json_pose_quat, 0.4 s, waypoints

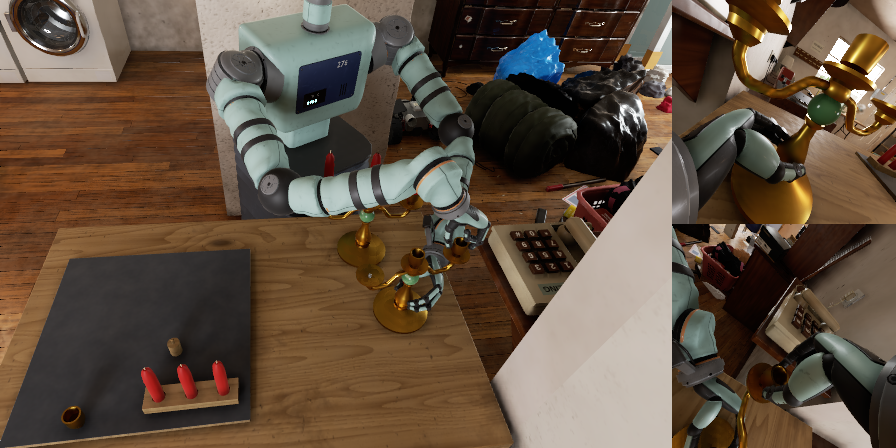R 614 -51 189, 2 1 -100, 62 79 2, 21, tips 14 16 105, 13 60 106, 5 38 58. L 585 -137 51, -14 -95 -26, -99 15 1, 32, tips 13 -15 105, 18 -59 105, 4 -60 105. Base. Camera 884 -623 790, -53 47 -71, 61 79 7
{"right": {"position": [0.614, -0.051, 0.189], "rotation": [0.007, 0.327, 0.945, 0.007], "gripper": 0.021, "thumb": [0.014, 0.016, 0.105], "index": [0.013, 0.060, 0.106], "middle": [0.005, 0.038, 0.058]}, "left": {"position": [0.585, -0.137, 0.051], "rotation": [0.461, 0.520, -0.600, 0.395], "gripper": 0.032, "thumb": [0.013, -0.015, 0.105], "index": [0.018, -0.059, 0.105], "middle": [0.004, -0.060, 0.105]}, "base": [0.000, 0.000, 0.000]}

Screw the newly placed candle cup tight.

{"right": {"gripper": 0.007, "thumb": [-0.002, 0.026, 0.104], "index": [0.028, 0.051, 0.105], "middle": [0.005, 0.038, 0.057]}, "left": {"position": [0.585, -0.138, 0.051], "rotation": [0.461, 0.520, -0.601, 0.395], "gripper": 0.017, "thumb": [0.014, -0.036, 0.100], "index": [0.017, -0.047, 0.102], "middle": [0.004, -0.052, 0.103]}}
